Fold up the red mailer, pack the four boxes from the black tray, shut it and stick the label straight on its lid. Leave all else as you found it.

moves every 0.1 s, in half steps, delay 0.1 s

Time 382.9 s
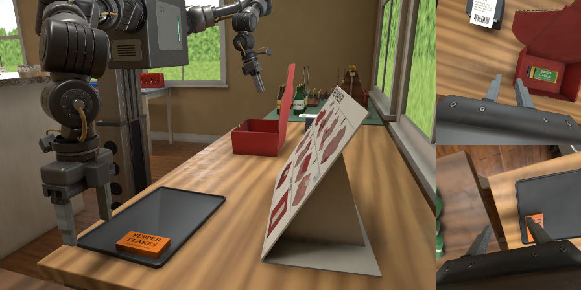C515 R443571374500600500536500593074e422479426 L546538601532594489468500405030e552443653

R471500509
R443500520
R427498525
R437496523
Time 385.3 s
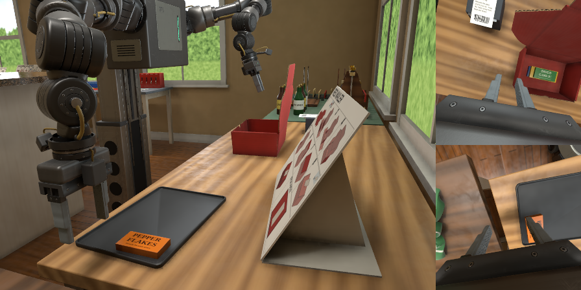C515 R441571374500600500536500593074e420478426 L546538601532594489468500405030e552443653

hold
hold
R473500509
R449500519
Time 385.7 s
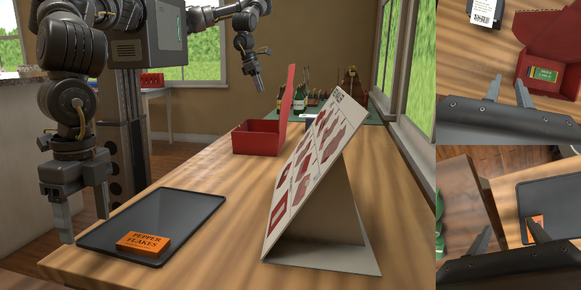C515 R442571374500600500535500593074e418478426 L546538601532594489468500405030e552443653

R435498524
R445498522
R466498512
hold
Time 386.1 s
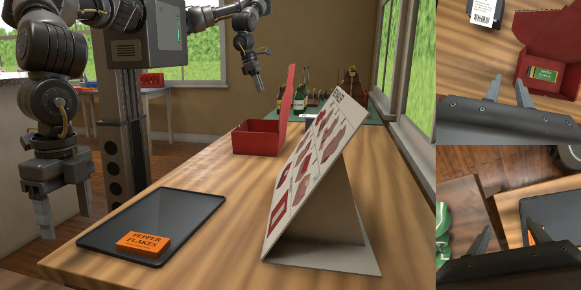C515 R430571378500600500536500593074e405472427 L546538601533594489468500405030e552443653

hold
hold
hold
hold
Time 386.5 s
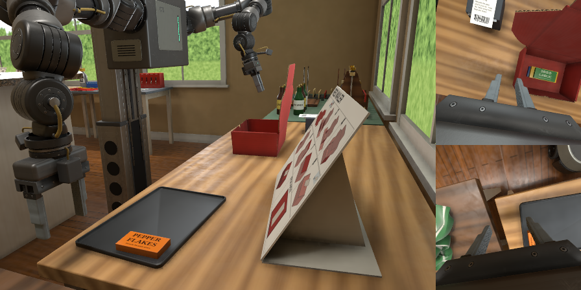C515 R430571378500600500536500593074e405472427 L547539601532594489468500405030e552443653

R498500502
R498500502
hold
R498498500
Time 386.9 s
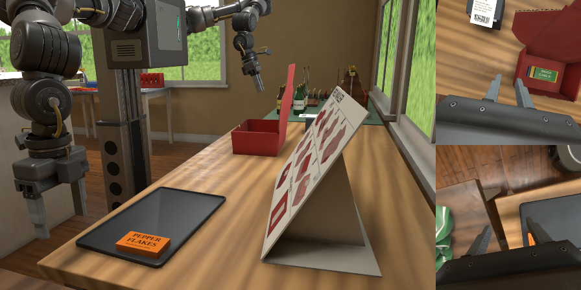C515 R430571378500600500536500593074e405472427 L546538601532594489468500405030e552443653

hold
hold
hold
R527500489
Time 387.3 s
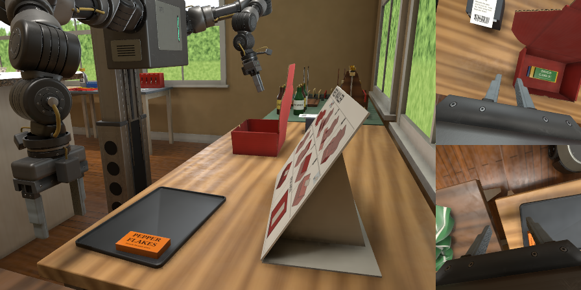C515 R429571378500600500536500593074e405472427 L546538601532594489468500405030e552443653

R553502479
R567502476
R557502480
R534500488
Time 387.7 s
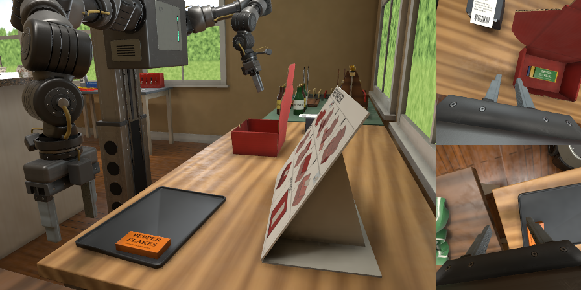C515 R439571375500600500536500593074e417478426 L546538601532594489468500405030e552443653

hold
hold
hold
hold
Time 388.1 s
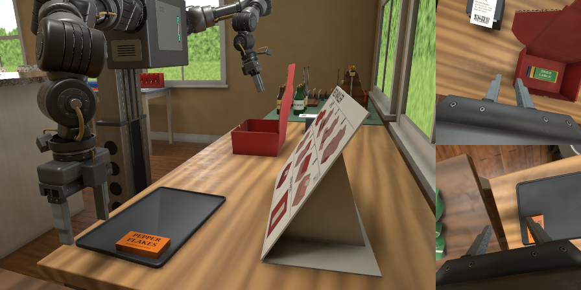C515 R441571374500600500536500593074e420479426 L546538601533594489468500405030e552443653

hold
hold
R502500500
hold
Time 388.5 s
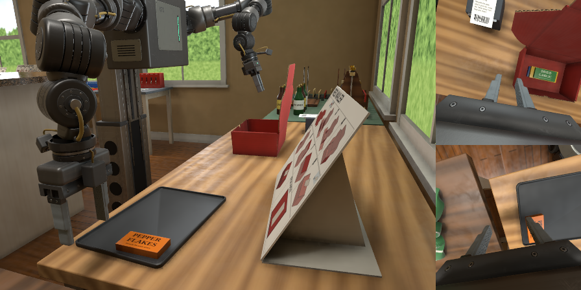C515 R442571374500600500536500593074e420479426 L546539601532594489468500405030e552443653

hold
hold
R473500511
R449498521
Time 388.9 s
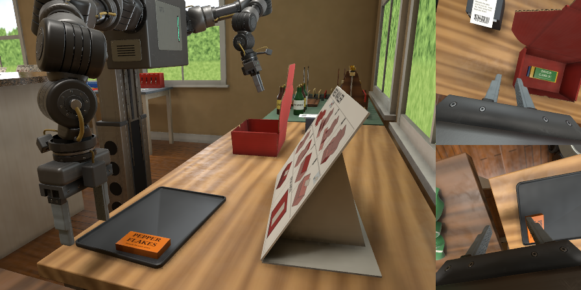C515 R442571374500600500535500593074e419479426 L546538601532594489468500405030e552443653

R433496524
R443496522
R466498514
hold
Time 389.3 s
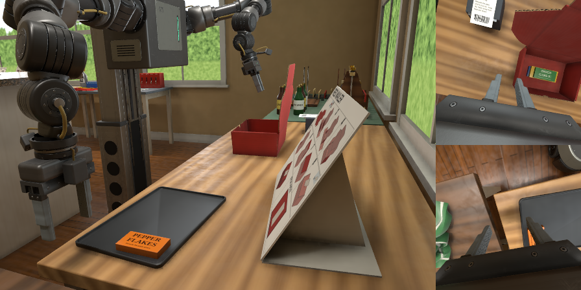C515 R430571378500600500536500593074e405473427 L546538601533594489468500405030e552443653

R500500502
hold
hold
R525498490
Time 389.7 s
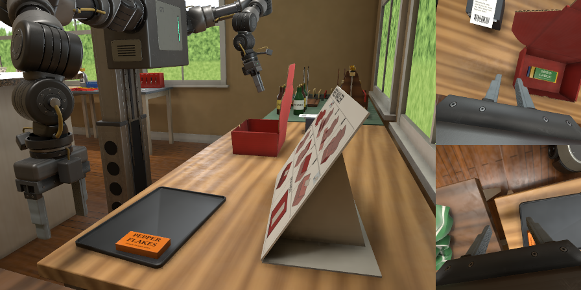C515 R430571378500600500536500593074e405472427 L547539601532594489468500405030e552443653

R551500481
R567502478
R558502482
R534498488
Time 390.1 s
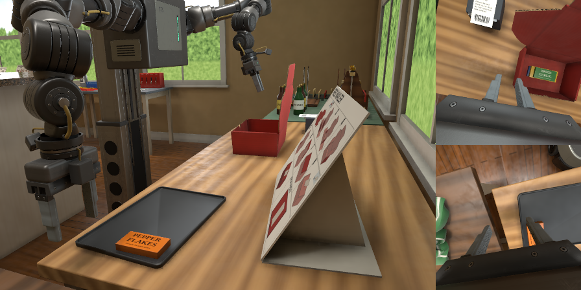C515 R439571375500600500536500593074e417478426 L546538601532594489468500405030e552443653

R511498496
hold
hold
hold
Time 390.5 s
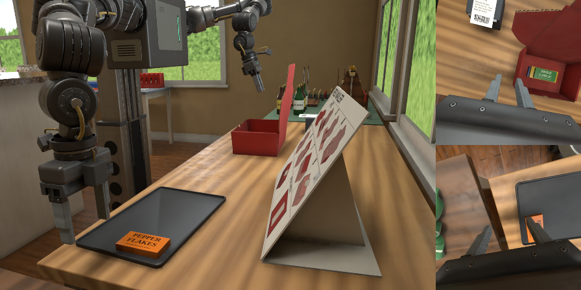C515 R442571374500600500536500593074e420479426 L546538601533594489468500405030e552443653

R473500509
R446500518
R431498522
R443498522
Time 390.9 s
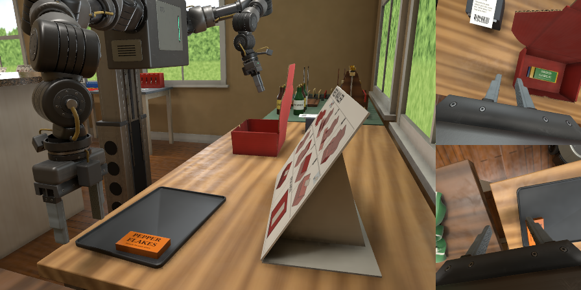C515 R435571376500600500536500593074e409475426 L547539601532594489468500405030e552443653

R466498514
hold
R500500500
hold
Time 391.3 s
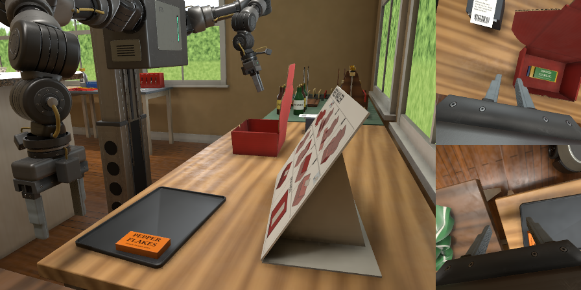C515 R430571378500600500536500593074e405473427 L546538601532594489468500405030e552443653

hold
hold
hold
R498498502
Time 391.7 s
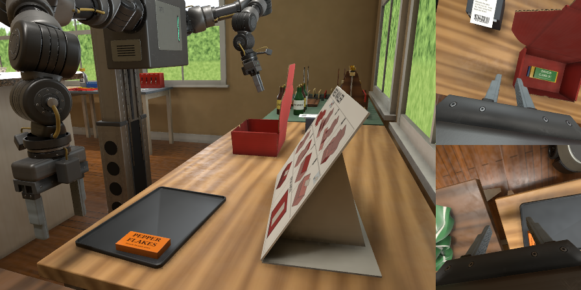C515 R429571378500600500536500593074e405473427 L546538601533594489468500405030e552443653

hold
hold
R498500500
hold
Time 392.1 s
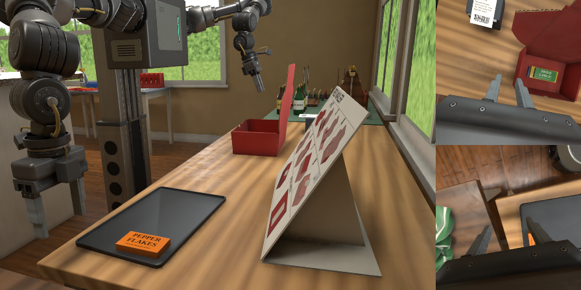C515 R429571378500600500536500593074e404472427 L546538601532594489468500405030e552443653

hold
R527500491
R553500480
R565502476
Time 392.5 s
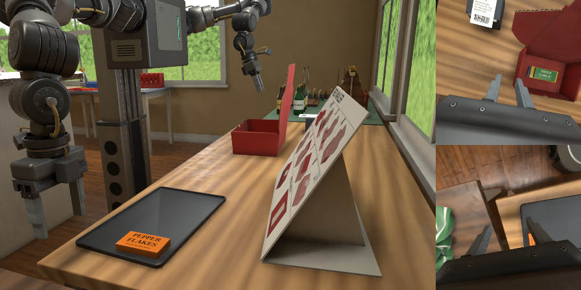C515 R432571377500600500536500593074e409475426 L546538601533594489468500405030e552443653

R555502480
R534500488
hold
hold
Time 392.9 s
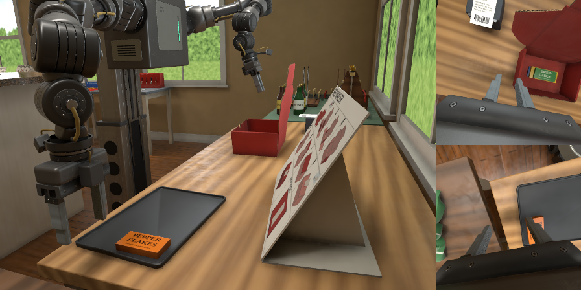C515 R441571374500600500536500593074e420480426 L547539601532594489468500405030e552443653

hold
R500500500
hold
hold
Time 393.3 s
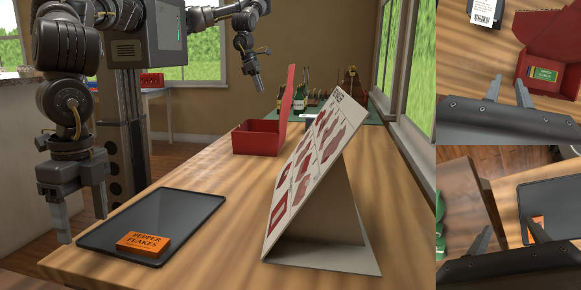C515 R441571374500600500536500593074e420480426 L546538601532594489468500405030e552443653

R504500499
hold
hold
hold
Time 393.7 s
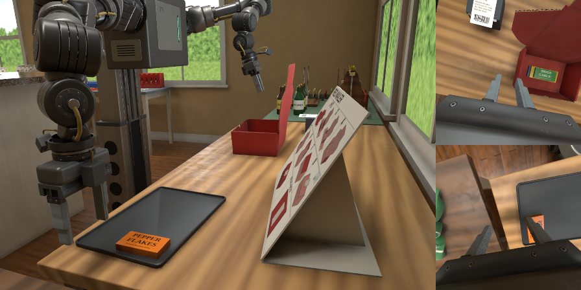C515 R441571374500600500536500593074e421480426 L546538601532594489468500405030e552443653

R470500511
R441500523
R426498527
R437496525
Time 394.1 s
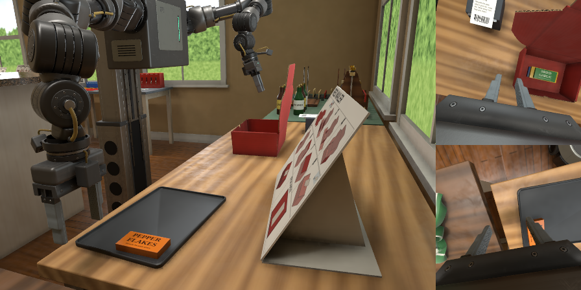C515 R435572376500600500536500593074e408475427 L547539601532594489468500405030e552443653

R462496517
hold
R500502502
hold
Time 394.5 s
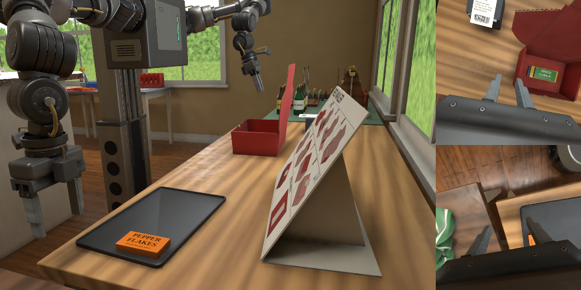C515 R428571379500600500536500593074e403472427 L546538601532594489468500405030e552443653

hold
R525498492
R551498481e556528494
R565500478
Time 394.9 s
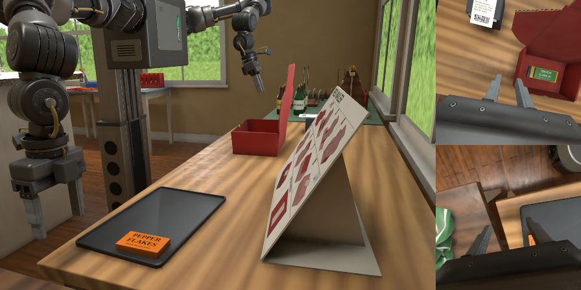C515 R431571378500600500536500593074e408475427 L546538601533594489468500405030e552443653

R557498480
R533500490
R511498496
hold
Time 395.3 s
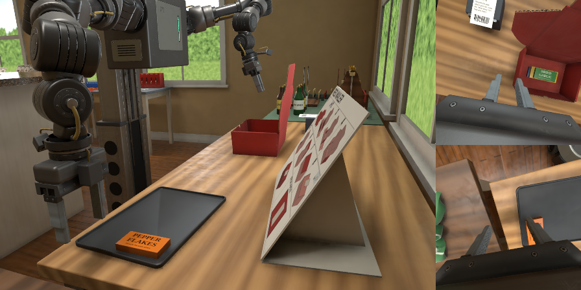C515 R440571375500600500536500593074e417478426 L547539601532594489468500405030e552443653

hold
hold
R477502508
R454502516
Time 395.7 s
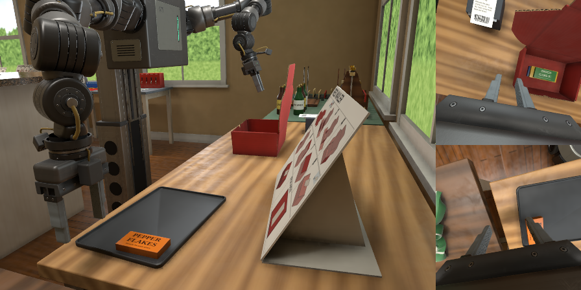C515 R440571375500600500536500593074e416478426 L546538601532594489468500405030e552443653

R438500519
R448498517
R470498511
hold
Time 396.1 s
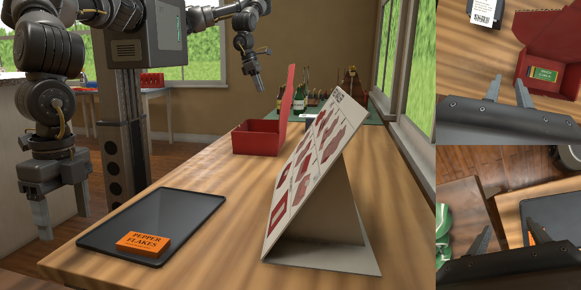C515 R429571378500600500536500593074e405473427 L546538601533594489468500405030e552443653

R502500500
hold
hold
hold
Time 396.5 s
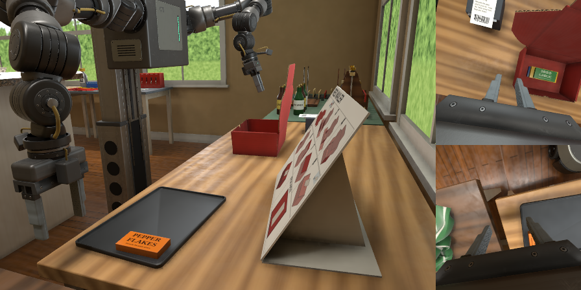C515 R429571378500600500536500593074e405473427 L547539601532594489468500405030e552443653

hold
R498498502
hold
hold
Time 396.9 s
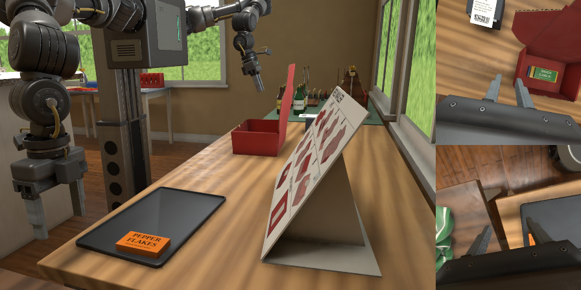C515 R429571378500600500536500593074e404472427 L546538601532594489468500405030e552443653

R498500500
hold
hold
R527500489
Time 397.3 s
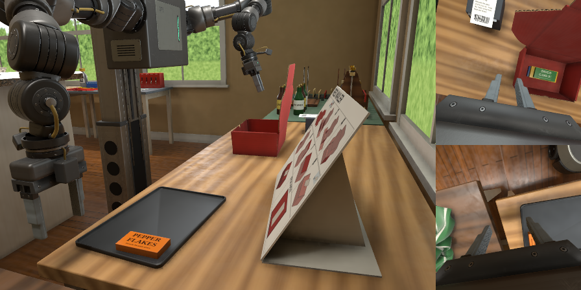C515 R429571378500600500536500593074e404472427 L546538601532594489468500405030e552443653

R553500480
R567500478
R557500480
R535500490
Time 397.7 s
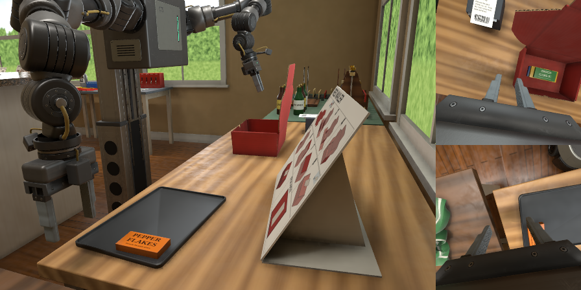C515 R438571375500600500536500593074e417479426 L546538601532594489468500405030e552443653

hold
R498498500
hold
hold
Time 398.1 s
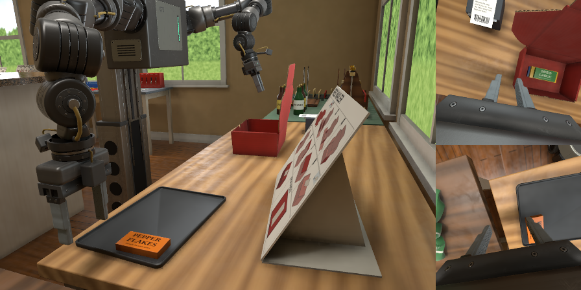C515 R441571374500600500536500593074e419479426 L546538601533594489468500405030e552443653

R525502490
R544504484502502500500
R556504484
R551496481498500500500
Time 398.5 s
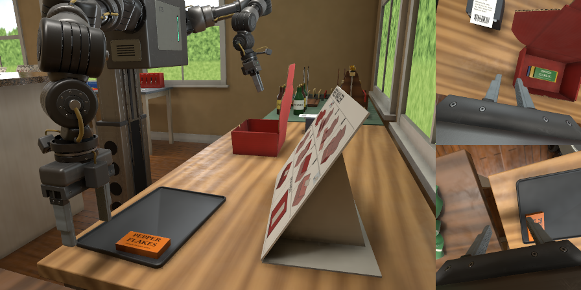C515 R446572372501600501536499593074e436483428 L546538601533594489468500405030e552443653

R545492478e551498511
R528494487e523492502
R510500496e506496501
Re498500500
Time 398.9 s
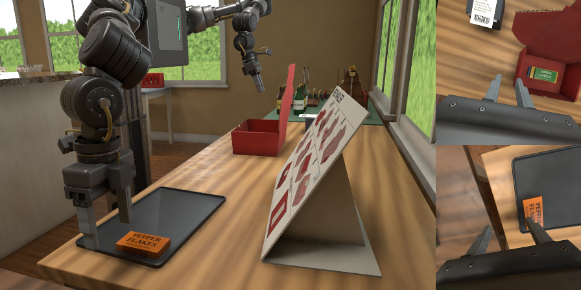C515 R454571369500600500536500593074e443483430 L546538602532594489468500405030e552443653

hold
hold
R500498500
hold
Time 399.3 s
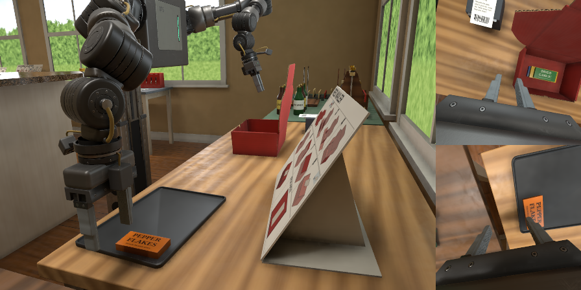C515 R454571369500600500536500593074e443483430 L546539601532594489468500405030e552443653

R483502507e465484488
R456504518e404462476
R435498524
R435494524
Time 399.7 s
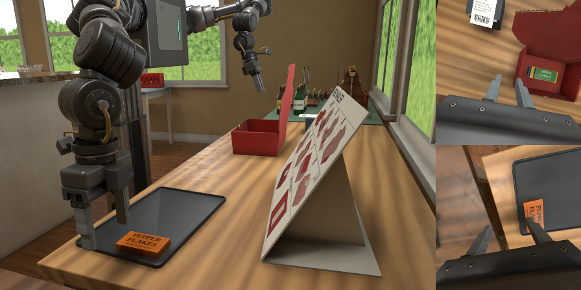C515 R448572371500600500536500593074e428477426 L547539601532594489468500405030e552443653

R452494518
R478498512
R497500505
hold
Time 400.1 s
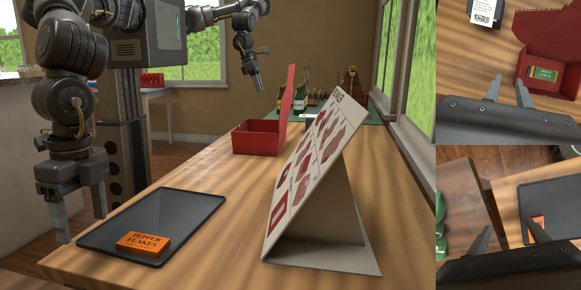C515 R440571374500600500536500593074e418474426 L546538601533594489468500405030e552443653

hold
R473500511
R451498521500498500500
R441498524
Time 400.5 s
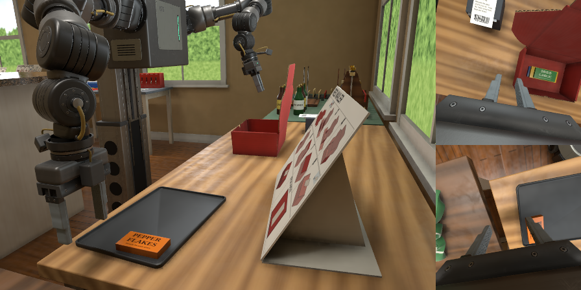C515 R438571375500600500536500593074e413473426 L547539601532594489468500405030e552443653

R453498520
R472500513
R489500506
hold
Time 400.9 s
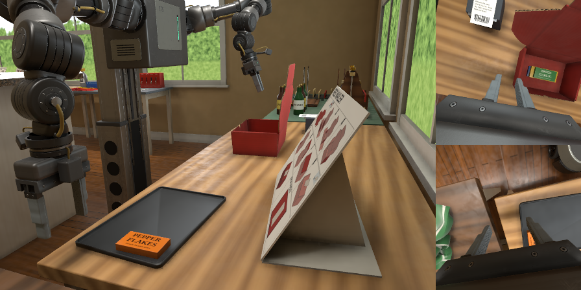C515 R430571379500600500535500594074e405470427 L546538601533594489468500405030e552443653

hold
hold
R527500489
R551500479
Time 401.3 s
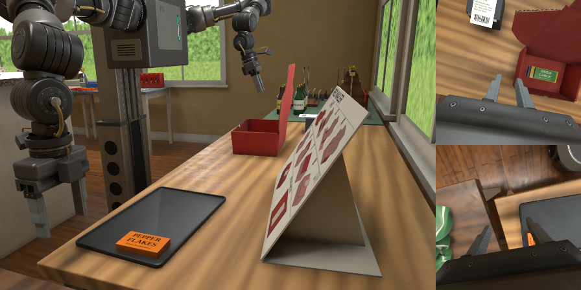C515 R430571379500600500535500594074e407471426 L546538601532594489468500405030e552443653

R565500474
R555500478500502502500
R534500488
hold
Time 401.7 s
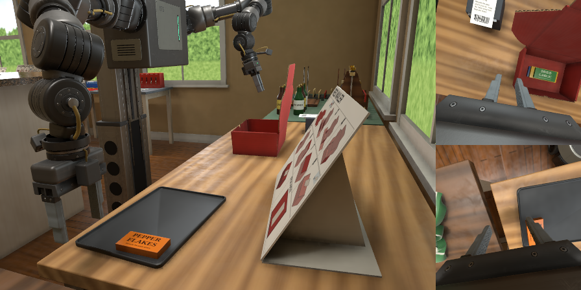C515 R441571374500600501536499593074e420475426 L547539601532594489468500405030e552443653

hold
hold
hold
hold
